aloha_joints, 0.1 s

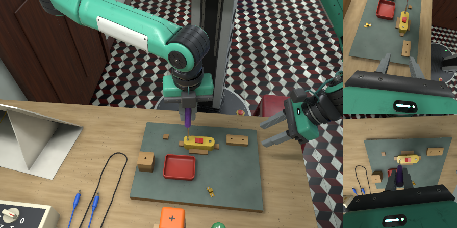R joints 81 5 -93 83 -98 85 -123, 562 90 157, -1 0 -100, -35 93 1, 16. L joints 9 42 -7 106 -100 85 -58, 518 293 102, 14 -65 -75, -98 -21 0, 48. Torso joints 703. Camera 993 222 700, -59 -24 -77, -33 94 -4
[0.161, 0.727, -0.119, 1.851, -1.744, 1.477, -1.011, 0.44, 1.418, 0.095, -1.622, 1.449, -1.707, 1.486, -2.142, 0.14, 0.703]

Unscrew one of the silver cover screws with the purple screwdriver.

[0.161, 0.727, -0.119, 1.851, -1.744, 1.477, -1.011, 0.44, 1.435, 0.093, -1.644, 1.448, -1.692, 1.470, -2.622, 0.00, 0.703]
